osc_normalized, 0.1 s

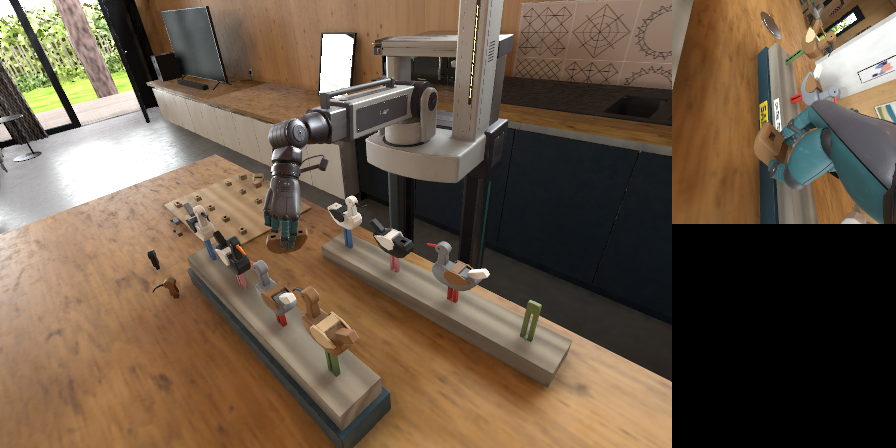R 671 83 1071, 18 -18 -97, 68 73 0, 26, tips 15 25 122, 24 65 123, 7 66 123, -8 28 65, -17 31 57. Base. Camera 1070 660 1541, -58 -60 -54, -66 74 -11

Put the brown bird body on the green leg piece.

[-0.010, 0.143, 0.036, 0.001, -0.002, -0.050, 0.76, 0.000, 0.000, 0.000, 0.000, 0.000, 0.000, 0.000, 0.000, 0.000, 0.000, 0.000, 0.000, 0.000, 0.000, 0.000, 0.000, 0.000, 0.000]
